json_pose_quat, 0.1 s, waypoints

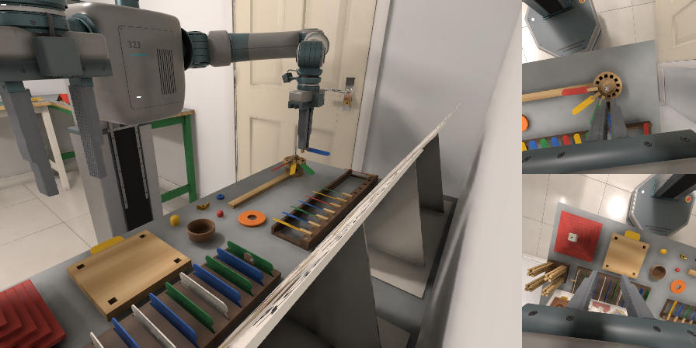R 443 -420 213, 0 0 -100, 0 100 0, 50. L 518 208 106, 0 0 -100, 18 98 0, 7. Base. Camera 809 -586 356, -45 81 -39, 87 49 2
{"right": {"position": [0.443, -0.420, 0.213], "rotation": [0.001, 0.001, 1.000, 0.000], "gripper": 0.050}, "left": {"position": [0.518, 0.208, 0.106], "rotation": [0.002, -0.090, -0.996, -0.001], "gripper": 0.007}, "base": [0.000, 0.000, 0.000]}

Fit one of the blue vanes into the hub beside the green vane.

{"right": {"position": [0.444, -0.421, 0.212], "rotation": [-0.001, 0.000, 1.000, 0.000]}, "left": {"position": [0.518, 0.208, 0.090], "rotation": [0.003, -0.087, -0.996, -0.002], "gripper": 0.000}, "base": [0.000, 0.000, -0.001]}
